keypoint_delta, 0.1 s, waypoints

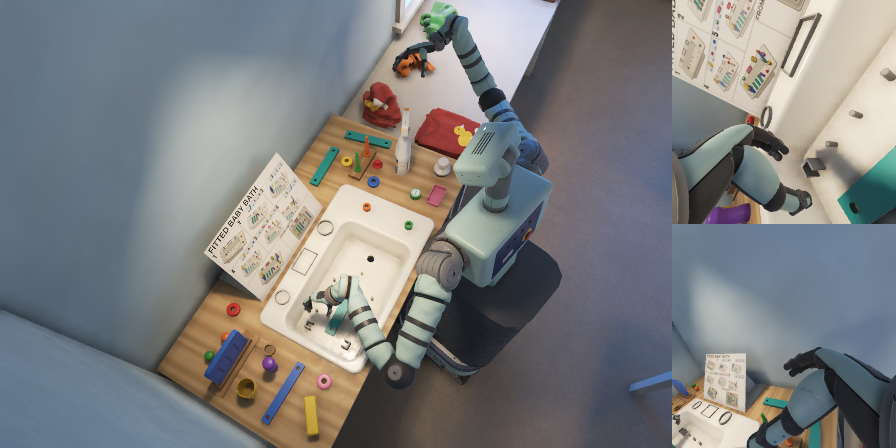R 156 1136 1168, -36 47 -80, -91 0 41, 81, tips 12 -9 103, 18 88 104, 3 89 106. L -173 1496 463, -12 92 -36, 93 -2 -35, 52, tips 13 -7 104, 18 -71 105, 3 -72 105. Base. Camera 1597, -7 88 47, 100 8 0

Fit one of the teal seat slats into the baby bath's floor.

R501500500496501499497500502t500500500i500500500m500500500 L531521495511515540516514551t500500500i500500500m500500500 B500500500
